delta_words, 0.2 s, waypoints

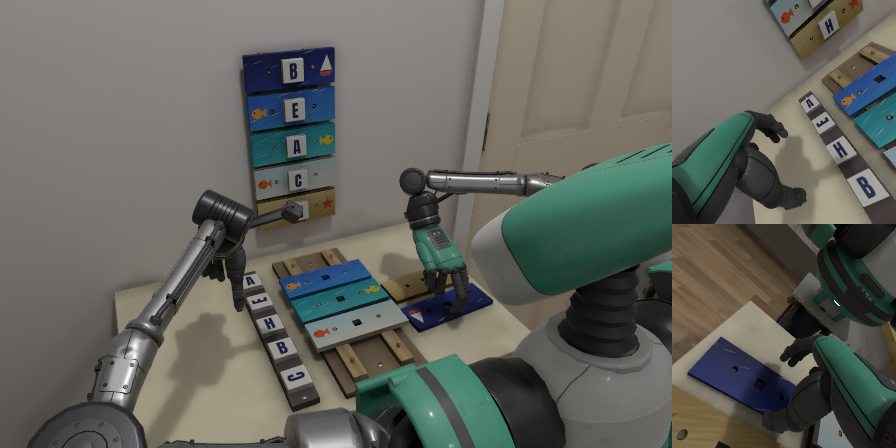R 204 622 781, 0 100 0, 46 0 -89, 73, tips 15 3 124, 24 91 125, 7 91 125, -10 40 66, -22 39 60. L -177 533 683, 1 100 -1, 41 -1 -91, 73, tips 15 -3 124, 24 -90 125, 6 -91 125, -10 -40 66, -21 -39 59. Base. Camera 1617, 0 51 86, 100 0 0

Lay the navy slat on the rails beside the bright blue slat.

R right 4 down 7 away 2 tipaway 0 close 1t500500500i500500500m500500500r500500500l500500500 L left 1 close 1t500500500m500500500r500500500l501500500 B500500500
